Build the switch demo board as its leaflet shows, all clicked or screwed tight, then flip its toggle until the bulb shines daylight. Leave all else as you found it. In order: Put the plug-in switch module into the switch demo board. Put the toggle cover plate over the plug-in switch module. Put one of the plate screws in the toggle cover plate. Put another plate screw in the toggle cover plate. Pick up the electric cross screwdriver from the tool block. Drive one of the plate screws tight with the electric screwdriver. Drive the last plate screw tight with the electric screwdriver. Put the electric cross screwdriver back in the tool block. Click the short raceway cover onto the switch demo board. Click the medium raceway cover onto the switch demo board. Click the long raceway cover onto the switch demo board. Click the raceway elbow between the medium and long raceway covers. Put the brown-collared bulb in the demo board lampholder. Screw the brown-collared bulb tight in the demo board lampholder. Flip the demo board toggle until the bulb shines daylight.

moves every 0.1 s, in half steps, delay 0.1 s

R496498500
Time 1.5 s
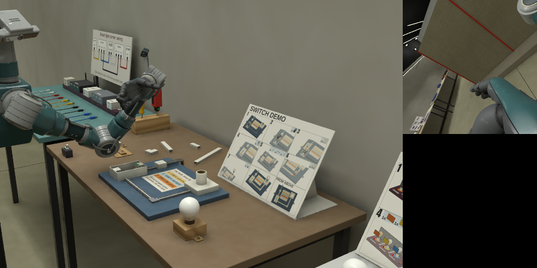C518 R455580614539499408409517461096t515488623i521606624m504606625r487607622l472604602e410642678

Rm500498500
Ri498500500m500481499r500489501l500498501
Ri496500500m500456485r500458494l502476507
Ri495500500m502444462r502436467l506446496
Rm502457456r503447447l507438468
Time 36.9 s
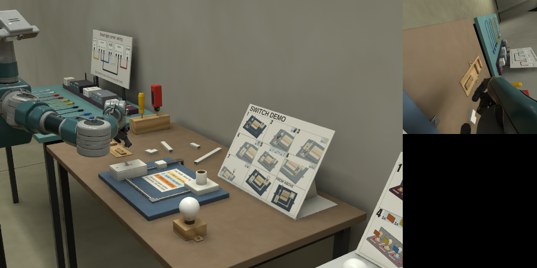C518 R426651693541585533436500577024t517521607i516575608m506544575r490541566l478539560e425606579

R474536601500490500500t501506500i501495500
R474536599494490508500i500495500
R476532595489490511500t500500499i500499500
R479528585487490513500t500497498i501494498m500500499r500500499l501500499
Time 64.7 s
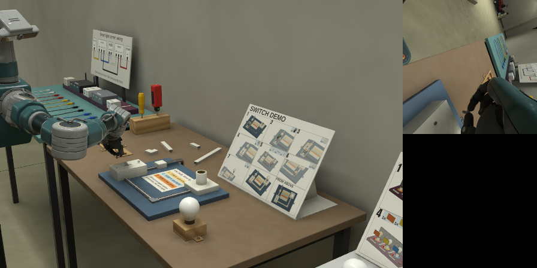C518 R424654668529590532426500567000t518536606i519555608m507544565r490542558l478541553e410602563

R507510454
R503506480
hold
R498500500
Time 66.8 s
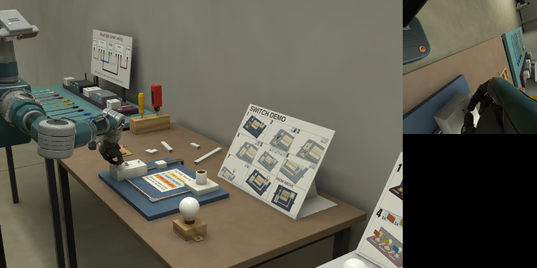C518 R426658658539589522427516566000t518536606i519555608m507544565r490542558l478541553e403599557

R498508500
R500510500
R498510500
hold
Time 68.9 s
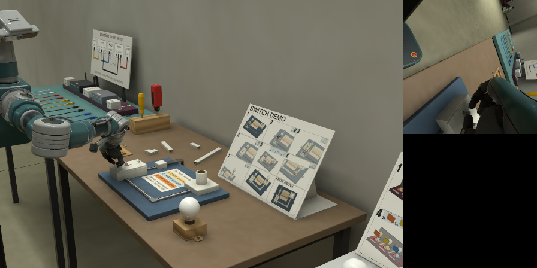C518 R426658656530591528428502570008t517530607i518563607m507543572r490541562l478539557e399597555

R505500482522508529500t500496500m500500501r500500502
R503500482520510529500r499501502
R503502484517508525500l501500501
R503504490511504517500
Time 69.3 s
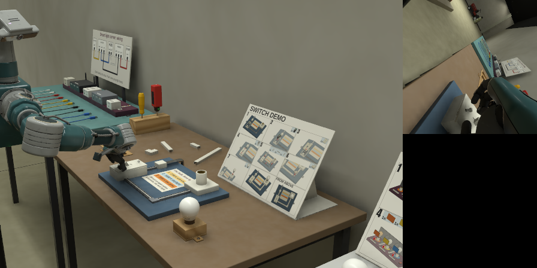C518 R427658652512590542436475573019t517523607i517571607m506544574r490539565l478539559e395596553

R500506496506502508500
hold
hold
R498508502
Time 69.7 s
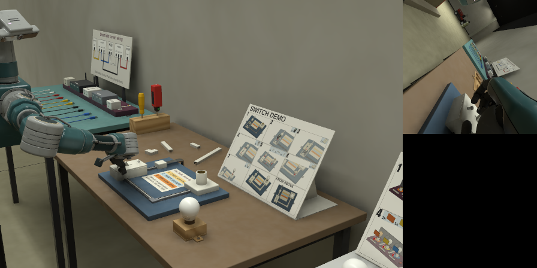C518 R427659651506588546440466572019t517523606i517571607m506544574r490540566l479539560e395596553

R498518504
R498520506
R496514506
R494508508
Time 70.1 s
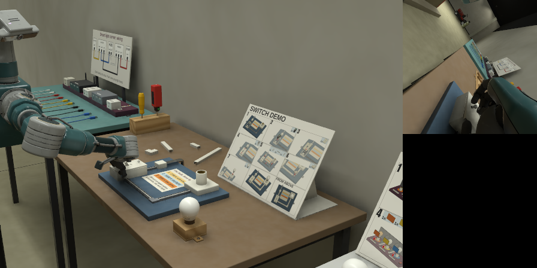C518 R427662651506588546440466572019t517523606i517571607m506544574r490540566l479539560e397596553

R491502510
hold
R496496504
R498490500
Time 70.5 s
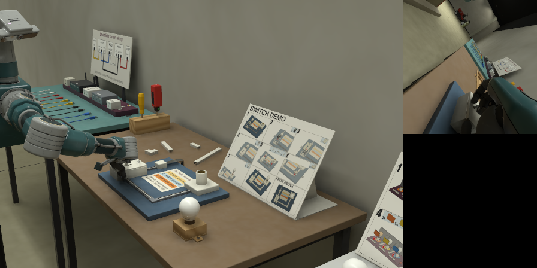C518 R426663652506588546440466572020t517523607i517571607m506544574r490540566l479539560e397597554

R500480496
R500470496
R500464498
R500476500
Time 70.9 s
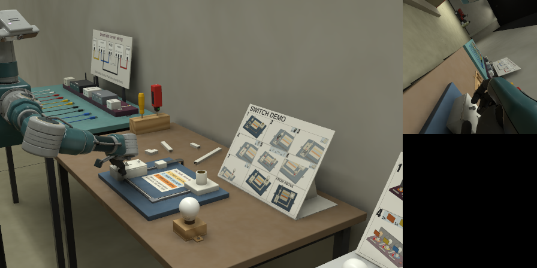C518 R427659652506588546440466572020t517523607i517571607m506544574r490540566l479539560e396596553

hold
hold
hold
hold
R498498506492496504500t500505500i500495500
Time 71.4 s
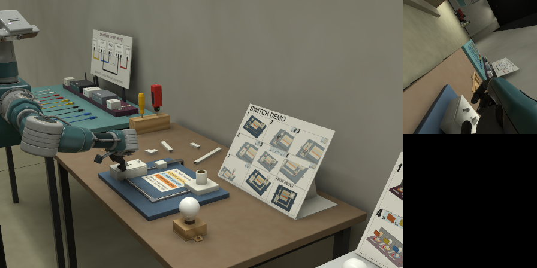C518 R427656652506588546440466572020t517523606i517571607m506544574r490540566l479539560e395596553

R499496510482490507500
R501496516469482508500
R503496520461478512500t500502500i500495500
R505496524457476514500t500501500
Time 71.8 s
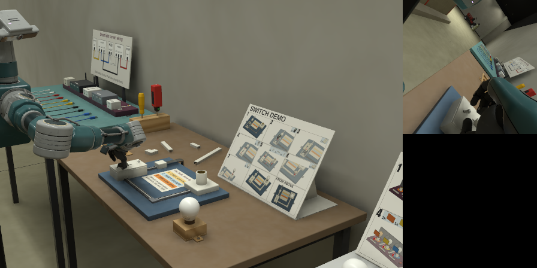C518 R427656654497595531434474571013t517527607i517567607m506544574r490540566l479539560e401598556

R505496524457476512500t500502500i500497500
R503496522457476512500t500503500
R501496522457476514500t500500499i500498499e573516584
R499496524457476514500t501502498i501496498m500500497r500500497l500500498
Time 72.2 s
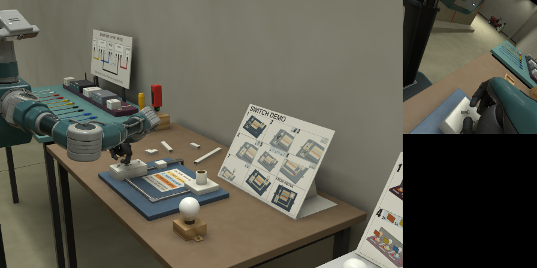C518 R427655657484599498424489564009t517530607i518564608m506544574r490540566l479539560e418606571

R499498524459476512500t500499500i500499500m500500501r501500500l500499500
R497504518465478510500t500502500i500498500m500500499r500500499l500500499
R497510512471484508500t500501501i500501501m500500502r500500501l500500501
R496514506484492505500
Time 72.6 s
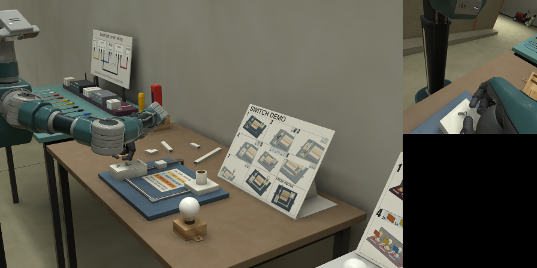C518 R427656660478592468414498552007t517531606i518562607m506543573r490540565l479539559e431608589

R496516500
hold
hold
hold
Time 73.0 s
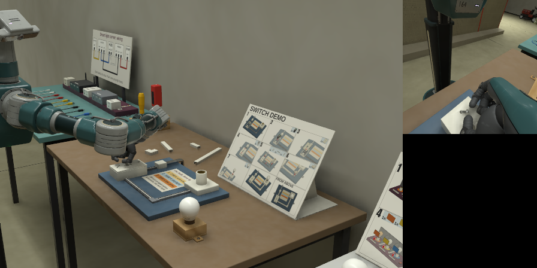C518 R427658660478590463413499550006t518532606i518562608m506543574r490540566l478539559e433610593

R494504502500498498500
R490510501
R490512499
R494512498
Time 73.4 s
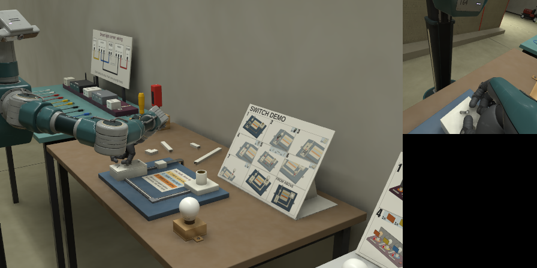C518 R426660660479590463413500549006t518532606i518562608m506543574r490540566l478539559e433610594

R496512498
R496508498
R496504500
hold
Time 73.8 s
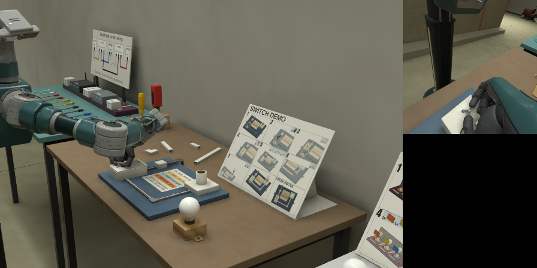C518 R426662660479590463413500549006t518532606i518562608m506543574r490540566l478539559e432611593

hold
Rt499505500i500495500
hold
hold
Ri501495500
